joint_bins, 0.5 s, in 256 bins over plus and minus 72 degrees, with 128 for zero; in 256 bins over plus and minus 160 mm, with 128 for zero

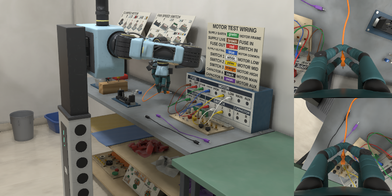R joints 81 37 -90 124 81 -90 48, 348 -73 972, 0 0 -100, 76 64 0, 0, tips 18 -3 131, 19 7 132, -19 11 131, -19 -11 130. L joints 72 42 -77 107 78 -95 -5, 447 139 972, 0 0 -100, -36 93 1, 0, tips 19 4 131, 19 -6 132, -19 -10 131, -19 11 131. Torso joints 747. Base. Camera -537 -1624 1437, 44 86 -27, 89 -45 1

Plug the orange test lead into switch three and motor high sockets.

136 133 133 104 137 124 36 1 128 128 128 128 128 128 128 128 128 128 128 128 138 103 127 112 133 123 111 1 128 128 128 128 128 128 128 128 128 128 128 128 128 128 128 128
